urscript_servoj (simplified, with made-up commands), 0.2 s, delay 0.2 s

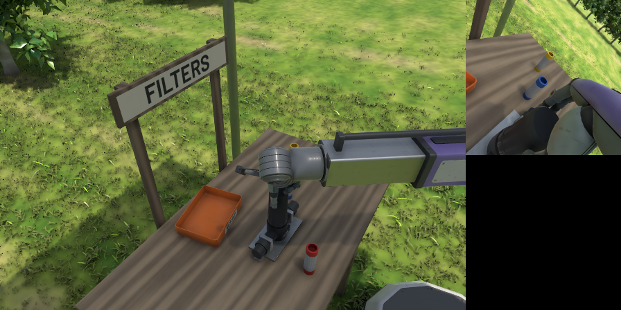R joints -30 92 180 -34 -107 111, 646 222 1025, 1 1 -100, 5 -100 -1, 58, tips 15 11 122, 24 84 123, 7 84 123, -9 31 78, -18 32 70. Torso joints 703. Base. Camera 444 841 1688, 38 -69 -62, -89 -44 -5
servoj([-0.5199, 1.6081, 0.180, -0.5859, -1.8638, 1.9412])
rq_move(96)
set_thumb([0.015, 0.011, 0.122])
set_index([0.024, 0.084, 0.123])
set_middle([0.007, 0.084, 0.123])
set_ring([-0.009, 0.031, 0.078])
set_little([-0.018, 0.032, 0.070])
set_torso([0.703])
set_base([0.000, 0.000, 0.0000])

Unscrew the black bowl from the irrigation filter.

servoj([-0.5107, 1.6065, 0.201, -0.5514, -1.9645, 2.0842])
rq_move(156)
set_thumb([0.015, 0.021, 0.122])
set_index([0.024, 0.080, 0.123])
set_middle([0.006, 0.079, 0.122])
set_little([-0.018, 0.033, 0.071])
